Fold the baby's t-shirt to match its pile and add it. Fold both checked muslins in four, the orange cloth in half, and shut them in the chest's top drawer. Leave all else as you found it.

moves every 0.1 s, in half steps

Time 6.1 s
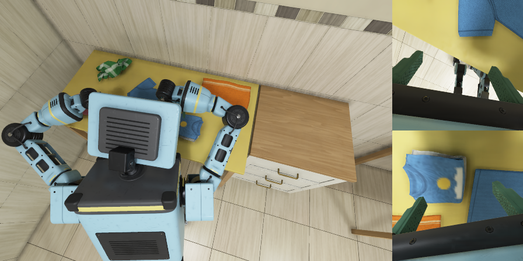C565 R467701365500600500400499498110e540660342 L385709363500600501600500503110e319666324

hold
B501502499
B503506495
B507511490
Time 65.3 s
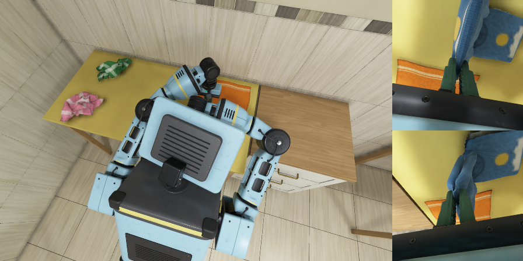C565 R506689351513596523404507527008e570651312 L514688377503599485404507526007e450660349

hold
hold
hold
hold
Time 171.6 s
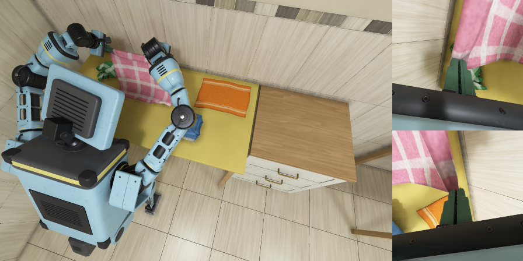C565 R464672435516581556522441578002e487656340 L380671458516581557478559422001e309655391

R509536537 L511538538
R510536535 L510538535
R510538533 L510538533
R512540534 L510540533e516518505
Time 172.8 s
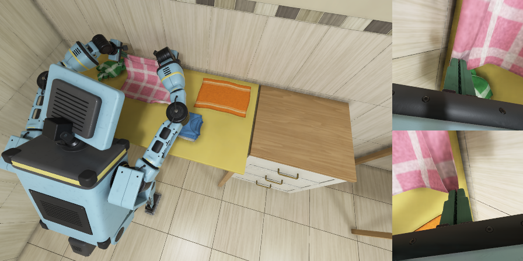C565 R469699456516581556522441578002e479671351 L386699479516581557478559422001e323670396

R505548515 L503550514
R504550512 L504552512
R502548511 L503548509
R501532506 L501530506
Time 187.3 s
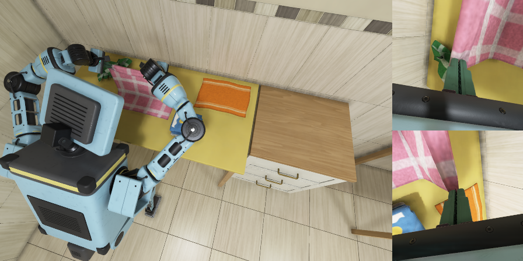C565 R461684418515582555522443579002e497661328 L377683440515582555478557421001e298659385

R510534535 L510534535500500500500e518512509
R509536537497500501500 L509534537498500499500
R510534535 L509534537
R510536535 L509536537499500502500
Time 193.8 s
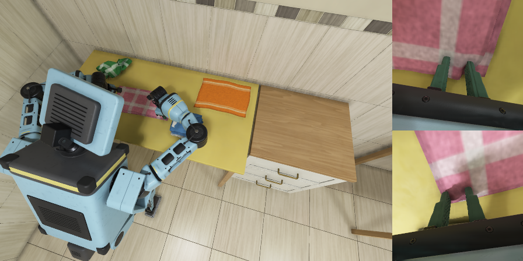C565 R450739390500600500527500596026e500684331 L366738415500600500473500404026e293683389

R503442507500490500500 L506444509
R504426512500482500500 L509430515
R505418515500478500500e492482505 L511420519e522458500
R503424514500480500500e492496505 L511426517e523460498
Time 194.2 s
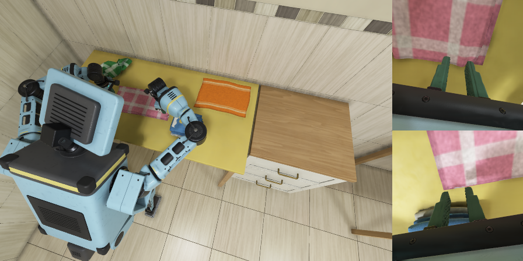C565 R451724392500600500515500599026e499679332 L367724418500600500473500404026e296676389

R502454508500488500500e491462503 L508454510e517476499
hold
hold
hold
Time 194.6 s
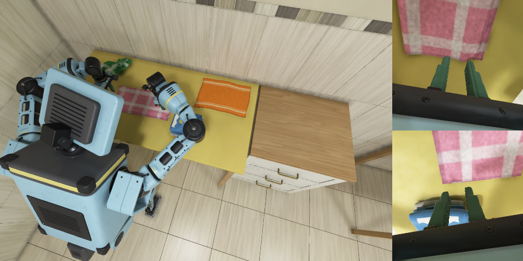C565 R451718393500600500510500600026e497674332 L368718419500600500473500404026e298673389

hold
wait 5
B499498500
B498496500
L501500498 B497494500
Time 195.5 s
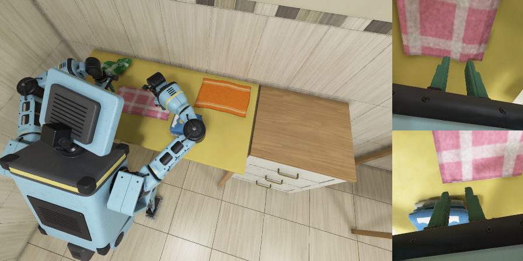C565 R452718392500600500510500599026e498674332 L369718418500600500473500404026e298673389

B497493500
B496491500
B495489500
B494487500
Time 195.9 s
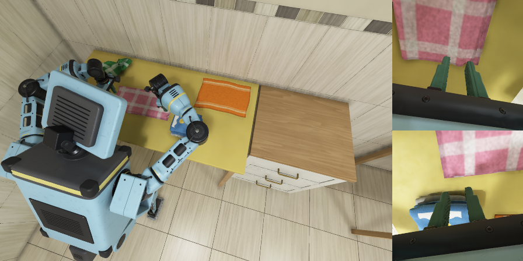C565 R455718390500600500510500599026e501674329 L372718416500600500473500404026e301673386

B494485500
B493484500
B492482500
B491480500
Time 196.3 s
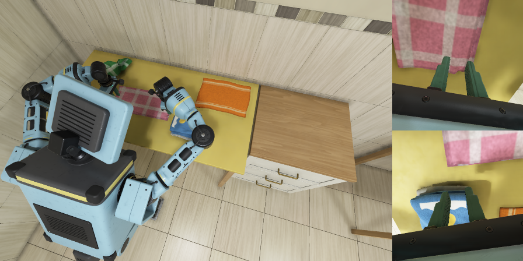C565 R461718385500600500510500599026e507674324 L378718411500600500473500404026e307673381

B491479500
B491477500
B490476500
B489474500
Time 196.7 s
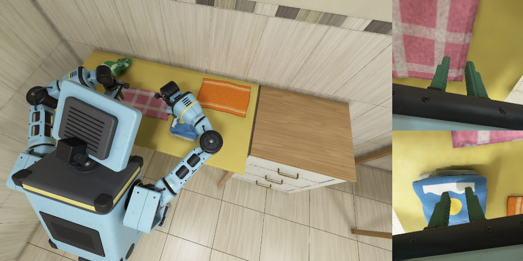C565 R470718378500600500510500599026e516674317 L387718404500600500473500404026e316673374

B488473500
B487471500
B487470500
B486469500
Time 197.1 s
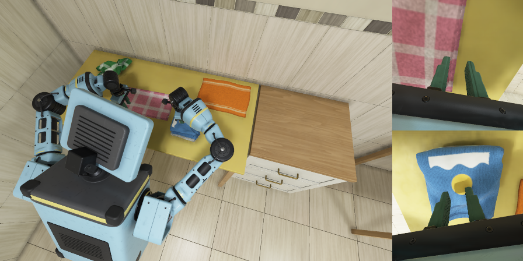C565 R480718369500600500510500599026e527674309 L398718395500600500473501404026e327673366

B486468499
B486467499
B485465500
B484464500
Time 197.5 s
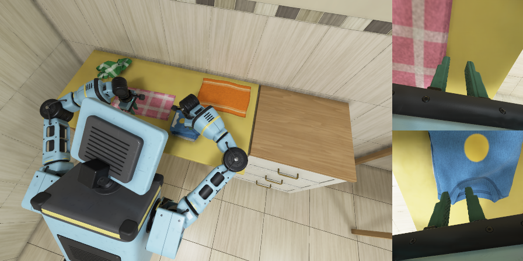C565 R493718359500600500510500599026e539674299 L410718385500600500473500404026e339673356

B484464500
B484463500
B484462500
B484462500
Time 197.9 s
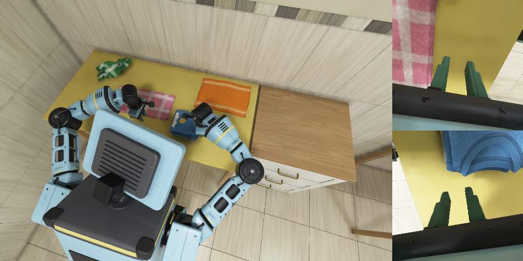C565 R507718348500600500510500599026e553674287 L424718374500600500473501404026e353673345

B483461500
B483460500
B483460500
B482460500
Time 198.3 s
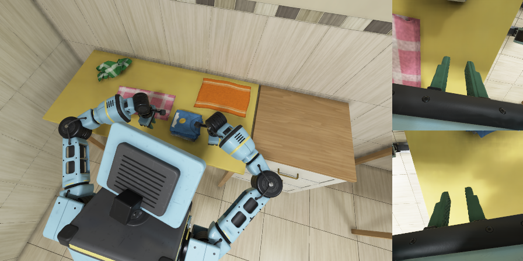C565 R522718336500600500510500599026e568674276 L439718362500600500473501404026e368673333

B482460500
B483460500
B483460500
B483460499
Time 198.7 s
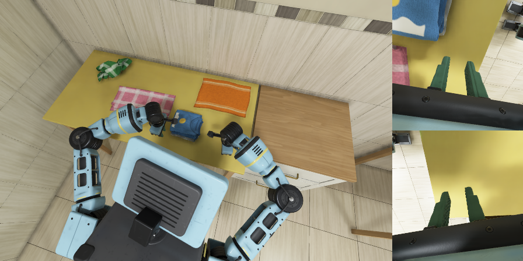C565 R537718324500600500510500599026e583674263 L454718350500600500473501404026e383673321

B483460499
B483460500
B483461500
B483461500
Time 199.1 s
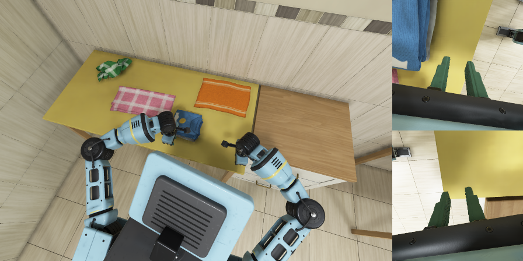C565 R552718312500600500510500599026e598674251 L469718338500600500473501404026e398673309

B483461500
B483462500
B483463500
B484463500
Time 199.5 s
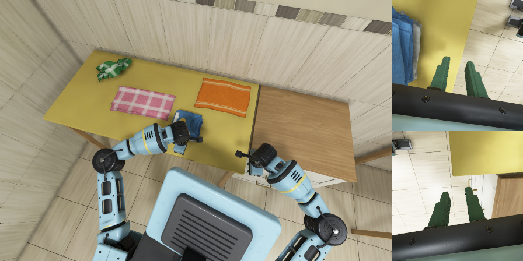C565 R566718300500600500510500599026e612674240 L484718326500600500473501404026e413673297

B485464500
B485465500
R499500502 B485466500
B486467500
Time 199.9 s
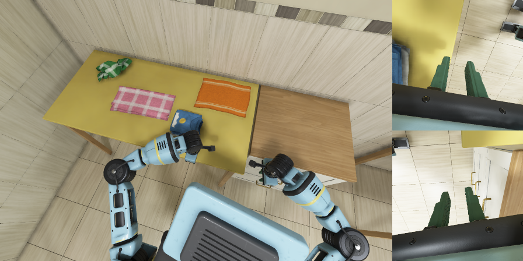C565 R580718290500600500510500599026e626674229 L497718316500600500473500404026e426673286

B486469500
B487470500
B488471500
B488472500
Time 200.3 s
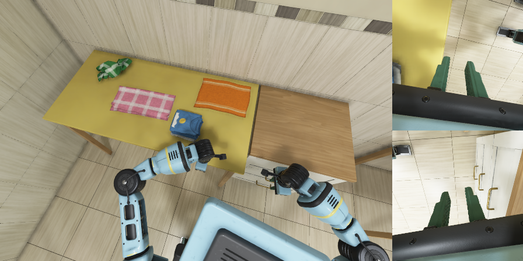C565 R591718281500600500510500599026e637674220 L508718307500600501473501404026e437673277

B488473500
B489475499
B490477500
B491479500
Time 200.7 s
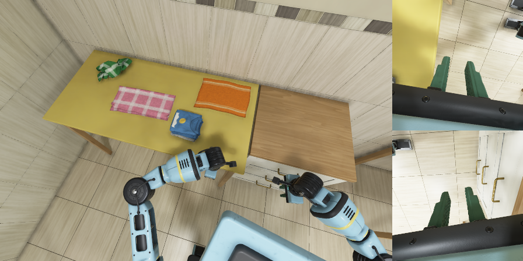C565 R601718273500600500510500599026e646674212 L518718299500600501473501404026e447673270

B491480500
B492481500
B493483500
B494485500
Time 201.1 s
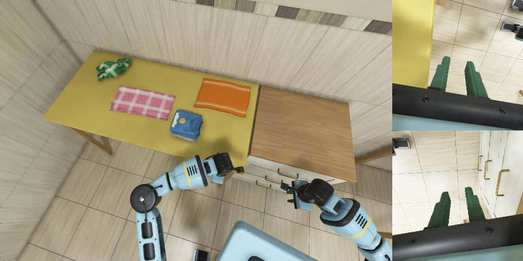C565 R608718267500600500510500599026e654674207 L525718293500600501473501404026e454673264

B494487500
B495488500
B496490500
B496492500
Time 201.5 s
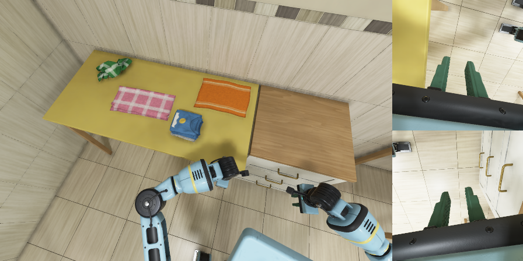C565 R612718264500600500510500599026e658674203 L530718290500600501473501404026e458673261

B497494500
B498496500
hold
hold
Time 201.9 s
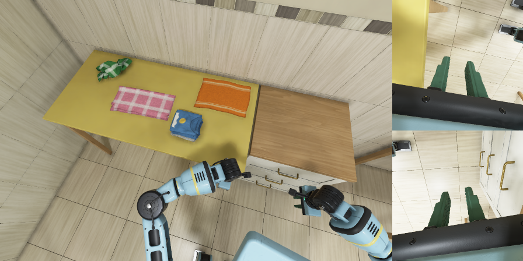C565 R614718262500600500510500599026e660674202 L531718288500600501473501404026e460673259

hold
R507512504511492502500
R515524510524482504503
R520532513528480504500
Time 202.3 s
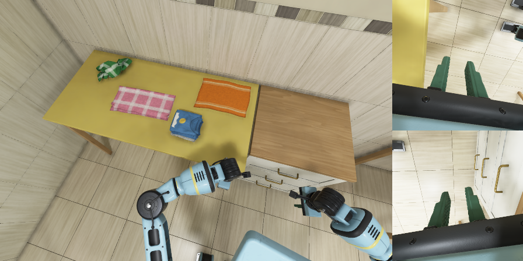C565 R615720264498600509504491600026e663676199 L531718289500600500473501404026e460673259

R519534515527480506504
R519534515526480505500
R520534517527480503500
R520536517528480504500
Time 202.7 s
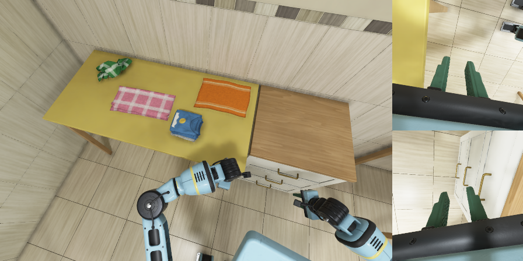C565 R619728267492596528490471595030e670683190 L531718289500600500473501404026e460673259

R520538517527480506500
R520538517526480505503
R519540519526480505500
R520540520527482506500
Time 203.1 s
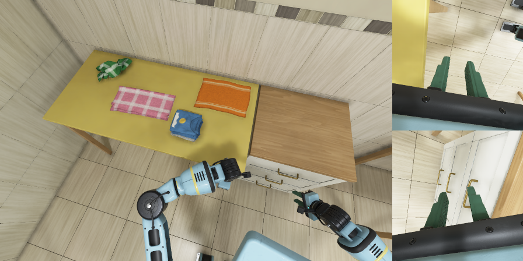C565 R623736271483588545477452585033e675690182 L531718288500600500473501404026e460673259

R523542520528482504500
R523542520528484504500
R522542521527490506500
R524546522527500510503
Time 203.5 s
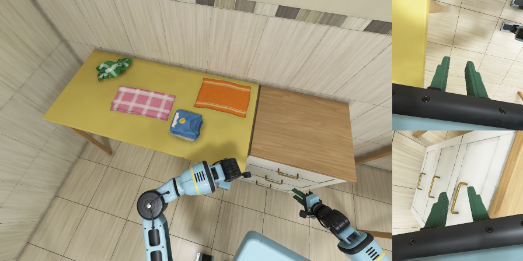C565 R628745276474576560471435570033e677697175 L531718288500600500473501404026e460673259

R525546524527510513504e505532474
R526548526528514516500e501534479
R529550528528516516500e496542488
R529552528526516515500
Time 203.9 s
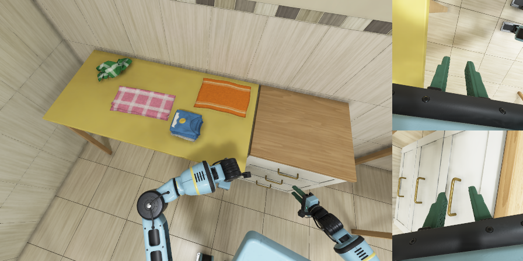C565 R634756282474559576484419557037e677705171 L531718288500600500473501404026e460673259

R528554530528514516500
R529556533528514516503
R530556534526514515500
R532558535526514515500
